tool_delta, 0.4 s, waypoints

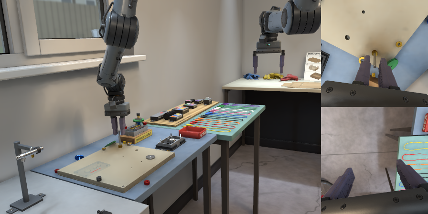R 453 140 1260, 0 100 0, -92 0 40, 94. L -192 353 1179, 0 100 -1, -98 0 20, 22. Base. Camera 1239, -1 21 98, 100 6 0

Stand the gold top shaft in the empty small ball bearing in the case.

L500500511500500500500 B500500500
